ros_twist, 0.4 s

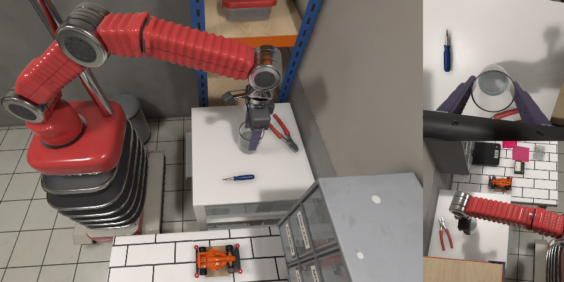R 166 703 244, 0 0 -100, -100 0 0, 78. Camera 588 561 874, -54 2 -84, 6 100 -2

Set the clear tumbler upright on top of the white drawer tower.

twist: {linear: {x: 0.000, y: 0.000, z: -0.002}, angular: {x: 0.00, y: 0.00, z: 0.00}}
gripper: {position: 0.098}
